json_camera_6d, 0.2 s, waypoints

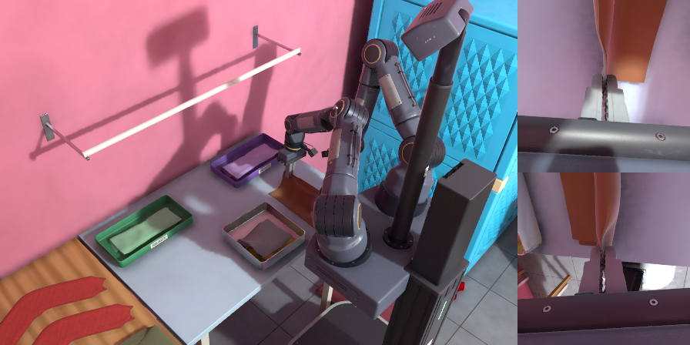R 255 100 1856, -27 87 42, 67 -14 73, 3. L 115 6 1962, -8 80 59, -72 36 -59, 3. Base. Camera 1351, 2 -76 -65
{"right": {"position": [0.255, 0.100, 1.856], "rotation": [-0.690, -0.479, 0.543, 0.671, -0.143, 0.727], "gripper": 0.003}, "left": {"position": [0.115, 0.006, 1.962], "rotation": [0.690, 0.477, -0.545, -0.719, 0.364, -0.592], "gripper": 0.003}, "base": [0.000, 0.000, 0.000]}

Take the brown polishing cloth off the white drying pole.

{"right": {"position": [0.266, 0.103, 1.873], "rotation": [-0.690, -0.476, 0.545, 0.667, -0.124, 0.735], "gripper": 0.006}, "left": {"position": [0.126, 0.009, 1.979], "rotation": [0.690, 0.479, -0.543, -0.715, 0.328, -0.618], "gripper": 0.006}, "base": [0.000, 0.000, 0.000]}
